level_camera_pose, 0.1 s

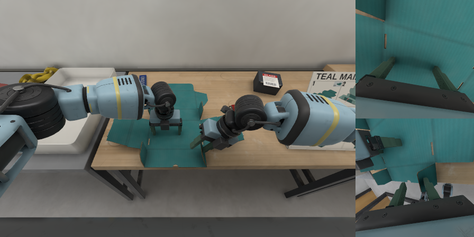R 77 438 237, -50 86 0, 86 50 0, 45. L -48 503 345, 0 100 1, 100 0 1, 99. Base. Head 0 50. Camera 1318, 0 77 64, 100 0 0
R519610309450586500586550500045 L488626336500600501600500501099 B500500500 E500500

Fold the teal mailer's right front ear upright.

R525609309454588506589546502045 L488628336500600500600500501100
